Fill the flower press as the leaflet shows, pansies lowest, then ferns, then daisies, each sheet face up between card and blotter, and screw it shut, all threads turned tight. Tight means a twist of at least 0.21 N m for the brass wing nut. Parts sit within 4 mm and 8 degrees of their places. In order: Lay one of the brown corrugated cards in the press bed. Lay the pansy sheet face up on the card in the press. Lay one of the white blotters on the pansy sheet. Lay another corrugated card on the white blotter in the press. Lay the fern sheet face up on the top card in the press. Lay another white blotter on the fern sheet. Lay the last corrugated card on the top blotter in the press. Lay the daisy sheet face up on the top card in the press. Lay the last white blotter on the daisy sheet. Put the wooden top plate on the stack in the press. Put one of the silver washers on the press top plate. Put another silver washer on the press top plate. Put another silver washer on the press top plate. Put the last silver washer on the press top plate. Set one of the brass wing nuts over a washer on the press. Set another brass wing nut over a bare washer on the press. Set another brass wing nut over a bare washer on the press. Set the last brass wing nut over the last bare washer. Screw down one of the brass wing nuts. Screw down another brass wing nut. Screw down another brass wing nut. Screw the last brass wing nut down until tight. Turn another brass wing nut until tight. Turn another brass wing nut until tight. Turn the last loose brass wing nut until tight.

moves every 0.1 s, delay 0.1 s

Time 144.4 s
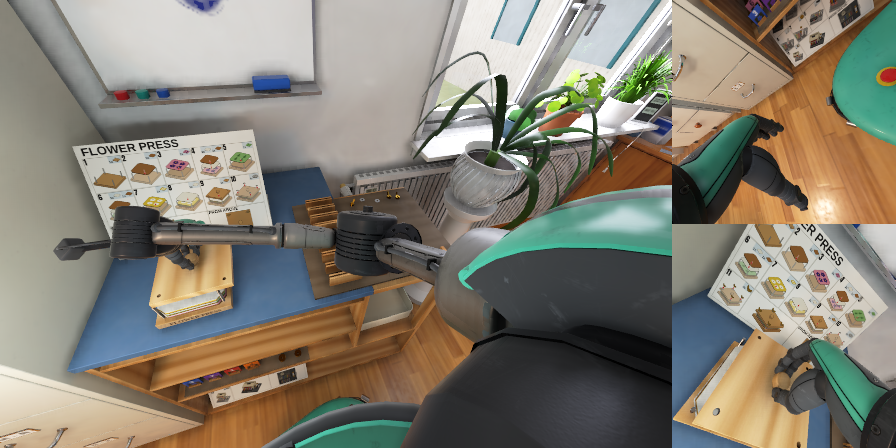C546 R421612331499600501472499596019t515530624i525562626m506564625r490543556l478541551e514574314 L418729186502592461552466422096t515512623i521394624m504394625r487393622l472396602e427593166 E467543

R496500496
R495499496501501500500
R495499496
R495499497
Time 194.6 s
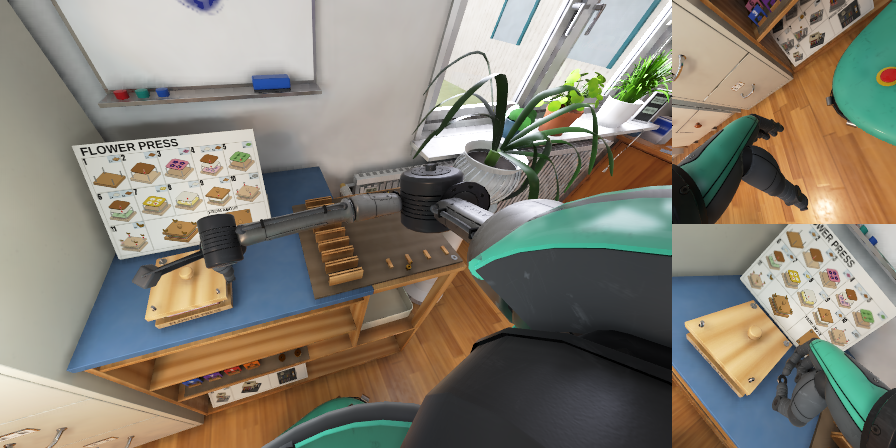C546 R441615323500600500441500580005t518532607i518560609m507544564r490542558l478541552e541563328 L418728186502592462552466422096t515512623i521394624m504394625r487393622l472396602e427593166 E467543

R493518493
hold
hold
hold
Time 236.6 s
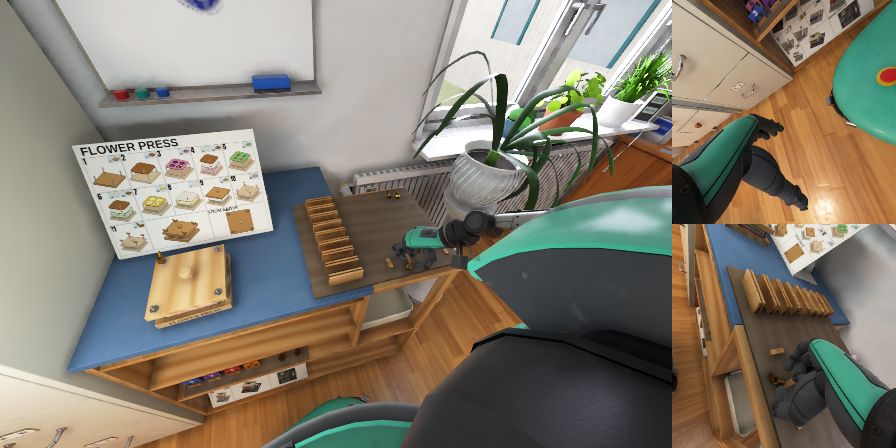C546 R555636348500600500415500552015t518526606i517568607m506543574r490540566l479539560e614531289 L418728186502592462552466422096t515512623i521394624m504394625r487393622l472396602e426593166 E467543

R498503498500503501500
R499503497500503500500
R499504497500503500500
R499505498500502500500
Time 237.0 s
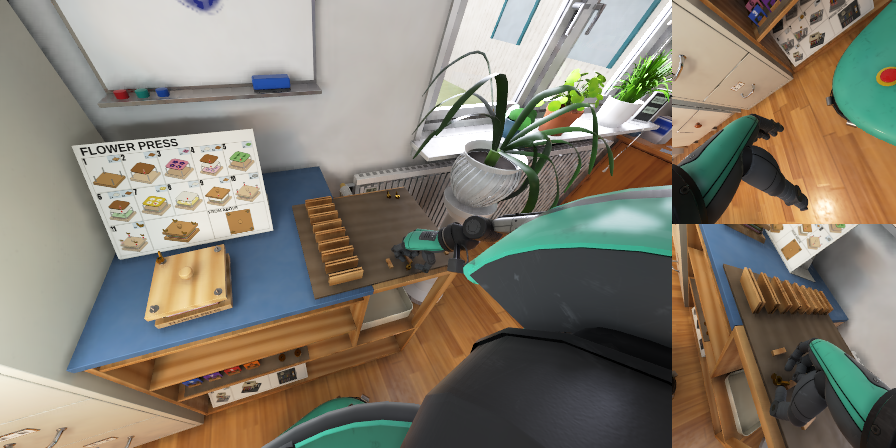C546 R554637347500600500417500556015t518526606i517568607m506543574r490540566l479539560e614530290 L418728186502592461552466422096t515512623i521394624m504394625r487393622l472396602e426593166 E467543

R499505500
R500505500500501500500
R500505500
R500506500
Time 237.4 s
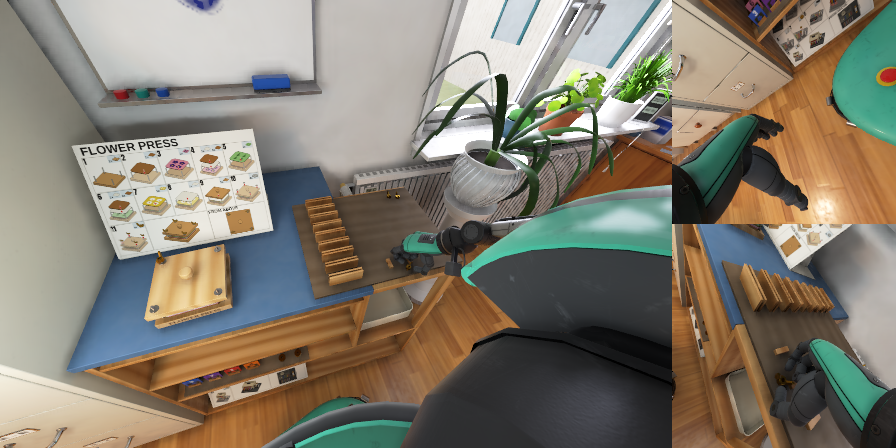C546 R554640347500600500418500557015t518526606i517568607m506543574r490540566l479539560e613530291 L418728186502592461552466422096t515512623i521394624m504394625r487393622l472396602e426593166 E467543

R500506500
R500506500
R500499500
R501499499m500500502
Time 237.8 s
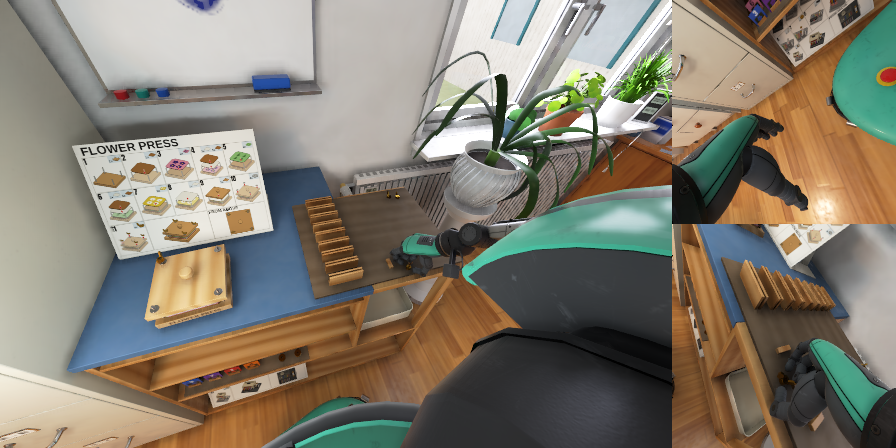C546 R554641348499600500418499557014t518526606i517567607m506543573r490540566l479539560e613532292 L418728186502592462552466422096t515512623i521394624m504394625r487393622l472396602e426593166 E467543

Ri500500501
hold
Rm500501501
hold
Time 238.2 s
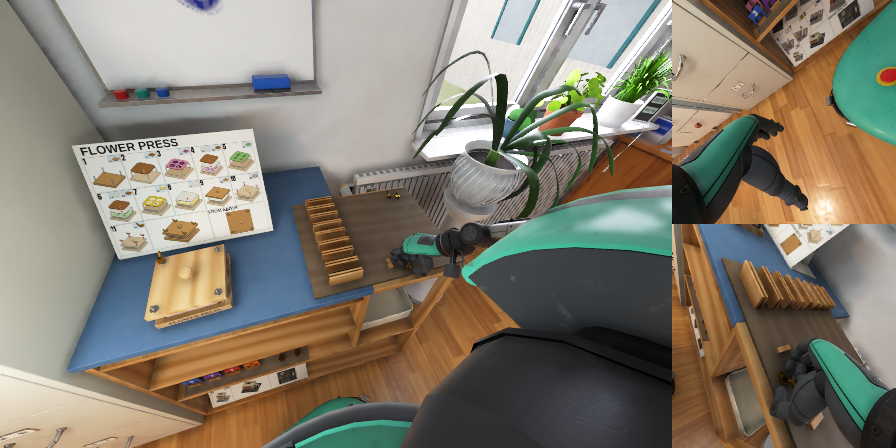C546 R554641347500600500418500557015t518526606i517568608m506543574r490540566l479539560e613531292 L418728186502592462552466422096t515512623i521394624m504394625r487393622l472396602e426593166 E467543

hold
hold
Rm500500501
Rt500505500i501495500
R500500499
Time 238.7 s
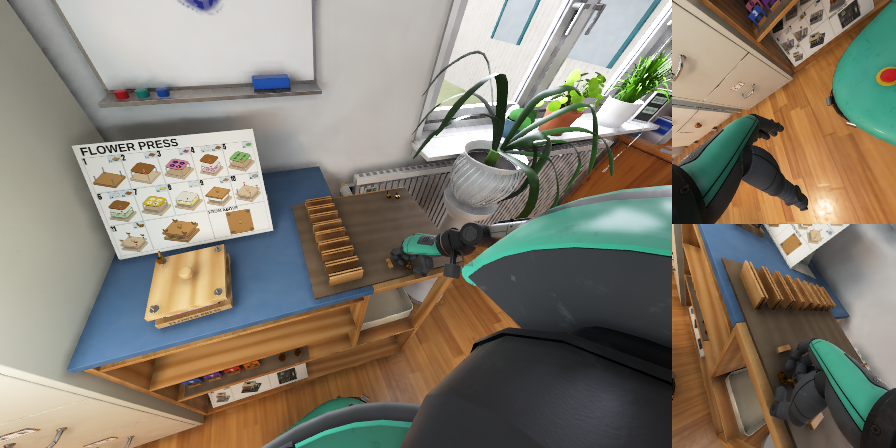C546 R554641347499600500418500557015t518526606i517568608m506544574r490540566l479539560e613531292 L418728186502592461552466422096t515512623i521394624m504394625r487393622l472396602e426593166 E467543

R500500499500499499500i501495500
R500500499i500495500
Rt500501500i500495500
Rt500502500i500495500
